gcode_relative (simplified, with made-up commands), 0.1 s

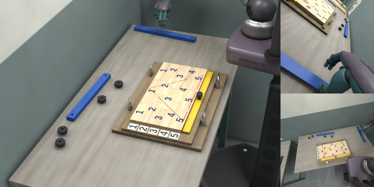R 603 -207 74, -1 1 -100, -11 99 1, 45, tips 15 16 124, 24 77 125, 6 77 126, -10 40 66, -21 39 59. Base. Camera -345 1691 1148, 41 -70 -59, -87 -49 -2

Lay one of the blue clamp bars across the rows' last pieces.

G91 G1 X0.9 Y-0.5 Z-8.8
